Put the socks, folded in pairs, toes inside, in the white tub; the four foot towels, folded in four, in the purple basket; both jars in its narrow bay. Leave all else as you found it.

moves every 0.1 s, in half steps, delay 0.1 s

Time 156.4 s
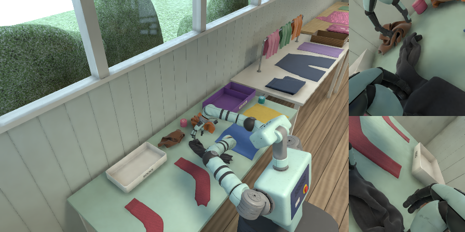C536 R528796592497600498414497449049t513508605i517570605m503570605e610757570 L549812557496600502589504455038t512485605i518435605m503435605e536744485

Lm500498501
Lt501500500i500501500m500501501
Lt501491499i500505500m500501500
Lt501483498i500509499m500504500
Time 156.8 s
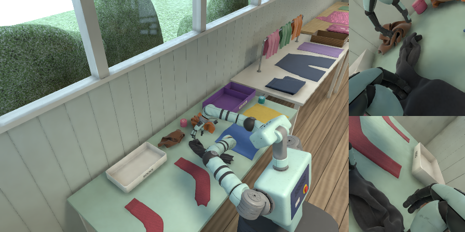C536 R528797592497600498414497449049t513508605i517570605m503570605e610757570 L549812557497600502589504455042t513489604i518434605m503434605e536744485

Lt501478496i499512498m500506499
Lt501482496i499511498m500507499
Lt501487496i500509498m500507499
L501504498t501493498i500506499m500506499
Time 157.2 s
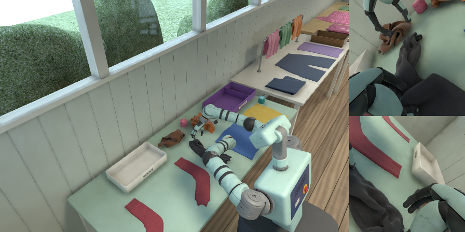C536 R528797592497600498414497449049t513508605i517570605m503570605e609757570 L548812558496600502589504455013t514468601i517446604m503440604e536745485

Li500505499m500505500
Lt500499501i500503500
Lt500497500i500504500m500503501
L503504497t500494498i500506499m500504500
Lt500492497i500507498m500505499
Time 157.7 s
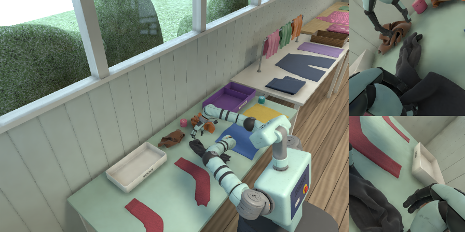C536 R528797592497600498414497449049t513508605i517570605m503570605e610757570 L548812558496600502589504455008t514467602i517448604m503444604e536745485

Lt500490497i500508498m500506499
Li500508497
hold
Lt500489496i499509497m501505499
hold
L501506498
Li500510497m500505499
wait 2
Lt500488495i500510496
